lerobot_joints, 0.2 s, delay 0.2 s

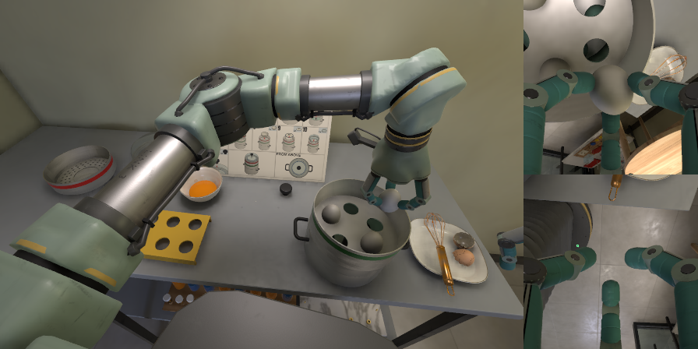R joints 128 71 -114 128 -111 113 -54, 349 -345 217, -1 0 -100, -31 -95 0, 30, tips 0 -23 146, 20 12 146, -20 12 146. L joints 96 -3 -81 85 -124 104 49, 464 -163 210, 10 -22 -97, 99 -11 13, 34, tips 0 25 146, 21 -12 146, -21 -12 146. Torso joints 381. Base. Head 14 44. Camera 105 17 570, 69 17 -70, 24 -97 0
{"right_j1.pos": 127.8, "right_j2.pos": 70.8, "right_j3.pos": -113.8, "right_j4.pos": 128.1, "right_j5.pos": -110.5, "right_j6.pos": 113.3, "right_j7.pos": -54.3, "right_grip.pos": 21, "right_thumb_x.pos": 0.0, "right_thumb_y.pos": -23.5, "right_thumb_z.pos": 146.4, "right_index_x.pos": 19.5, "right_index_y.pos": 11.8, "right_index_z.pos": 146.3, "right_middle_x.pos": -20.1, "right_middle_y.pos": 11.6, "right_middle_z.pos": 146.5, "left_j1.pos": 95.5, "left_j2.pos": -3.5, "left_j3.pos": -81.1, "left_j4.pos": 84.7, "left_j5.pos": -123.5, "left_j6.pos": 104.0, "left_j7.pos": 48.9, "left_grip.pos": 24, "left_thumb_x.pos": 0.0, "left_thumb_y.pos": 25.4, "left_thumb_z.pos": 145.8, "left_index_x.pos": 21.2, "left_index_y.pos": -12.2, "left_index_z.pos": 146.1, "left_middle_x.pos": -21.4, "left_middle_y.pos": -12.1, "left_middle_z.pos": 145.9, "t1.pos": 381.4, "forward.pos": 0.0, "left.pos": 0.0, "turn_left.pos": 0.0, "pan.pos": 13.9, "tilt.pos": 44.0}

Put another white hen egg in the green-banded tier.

{"right_j1.pos": 127.8, "right_j2.pos": 70.7, "right_j3.pos": -113.8, "right_j4.pos": 128.0, "right_j5.pos": -110.5, "right_j6.pos": 113.3, "right_j7.pos": -54.2, "right_grip.pos": 21, "right_thumb_x.pos": 0.0, "right_thumb_y.pos": -23.6, "right_thumb_z.pos": 146.1, "right_index_x.pos": 19.6, "right_index_y.pos": 11.9, "right_index_z.pos": 146.2, "right_middle_x.pos": -20.0, "right_middle_y.pos": 12.0, "right_middle_z.pos": 146.8, "left_j1.pos": 91.5, "left_j2.pos": -3.4, "left_j3.pos": -84.6, "left_j4.pos": 87.1, "left_j5.pos": -126.9, "left_j6.pos": 100.2, "left_j7.pos": 49.5, "left_grip.pos": 13, "left_thumb_x.pos": 0.0, "left_thumb_y.pos": 20.7, "left_thumb_z.pos": 144.0, "left_index_x.pos": 13.9, "left_index_y.pos": -8.3, "left_index_z.pos": 143.1, "left_middle_x.pos": -14.3, "left_middle_y.pos": -9.1, "left_middle_z.pos": 143.1, "t1.pos": 381.4, "forward.pos": 0.0, "left.pos": -0.2, "turn_left.pos": 0.0, "pan.pos": 14.0, "tilt.pos": 44.0}
